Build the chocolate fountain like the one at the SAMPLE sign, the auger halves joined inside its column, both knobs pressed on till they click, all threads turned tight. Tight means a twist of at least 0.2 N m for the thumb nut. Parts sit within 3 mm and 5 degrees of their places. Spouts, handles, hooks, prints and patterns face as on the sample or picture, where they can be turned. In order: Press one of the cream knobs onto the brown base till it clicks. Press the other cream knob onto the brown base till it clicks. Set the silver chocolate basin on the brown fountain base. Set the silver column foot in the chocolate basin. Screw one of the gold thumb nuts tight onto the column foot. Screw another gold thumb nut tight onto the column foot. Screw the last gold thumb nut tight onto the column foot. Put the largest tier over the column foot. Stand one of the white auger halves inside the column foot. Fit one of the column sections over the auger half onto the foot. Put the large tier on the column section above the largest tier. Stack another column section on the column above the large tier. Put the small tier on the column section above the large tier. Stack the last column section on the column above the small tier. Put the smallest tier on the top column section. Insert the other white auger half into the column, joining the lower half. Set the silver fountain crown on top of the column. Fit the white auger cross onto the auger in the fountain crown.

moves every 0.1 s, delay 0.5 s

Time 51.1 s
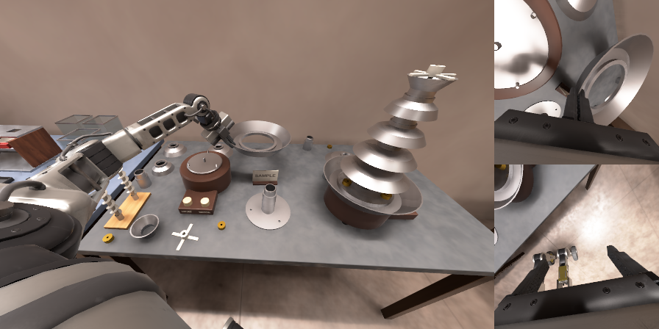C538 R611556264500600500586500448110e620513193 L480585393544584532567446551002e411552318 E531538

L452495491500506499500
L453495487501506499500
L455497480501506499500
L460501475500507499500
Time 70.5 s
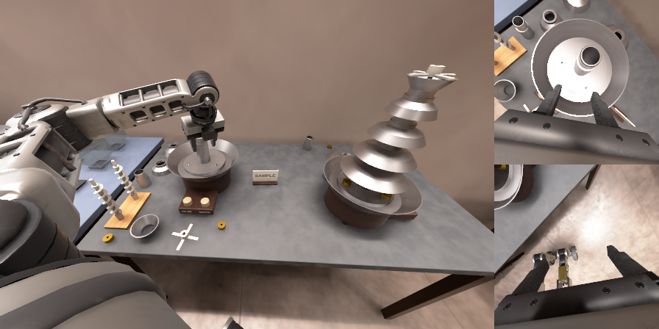C538 R611556264500600500586500449110e620513193 L465578364479593529581500559055e410536321 E531538

L514537465493487492500
L513539468493488492500
L511542474494488492500
L509543480496489492500e499508497
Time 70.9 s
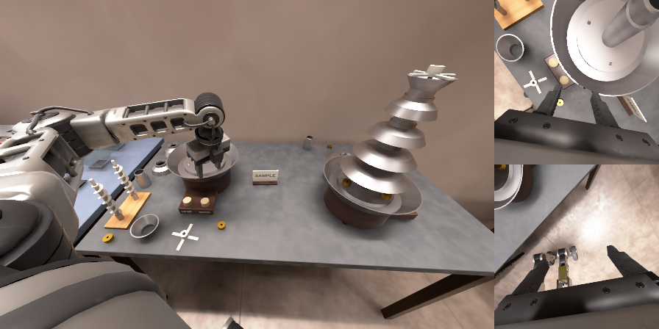C538 R611556264500600500586500449110e620513193 L471591345485598514567500574055e410539320 E531538

L506537488497491494500
L504527494498494496500
L502515497498497498500
hold
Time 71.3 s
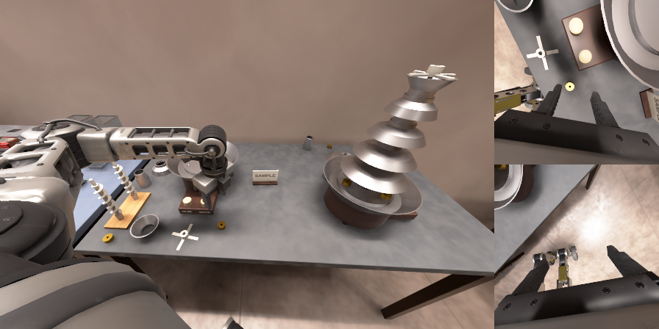C538 R611556264500600500586500449110e620513193 L477609332495600503552500585055e409545319 E531538

L500500500
hold
L500501500
L500508501
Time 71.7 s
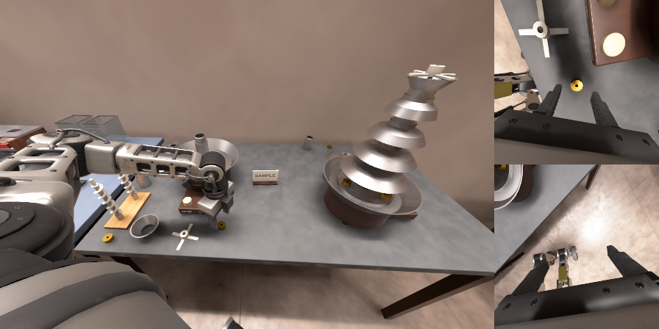C538 R611556264500600500586500448110e620513193 L478619329500600500545501589055e409547318 E531538

L500516501501500500500
L500518501
L500516501
L499513500
L500510500
L500505500
